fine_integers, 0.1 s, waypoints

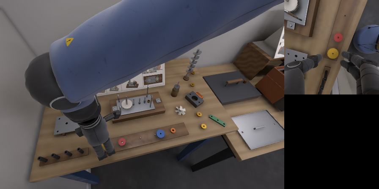R 733 82 72, 1 0 -100, -100 -4 0, 56, tips 0 -39 177, 15 39 178, -15 38 178. Base. Camera 530 34 588, 53 -28 -80, -42 -91 4
73270,8171,7233,-22690,21704,-84,5550,0,-3948,17657,1517,3907,17810,-1517,3796,17816,0,0,0

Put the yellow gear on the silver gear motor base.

73223,8094,6323,-22694,21706,-66,5136,0,-3648,17657,1517,3407,17810,-1517,3496,17816,3,24,0
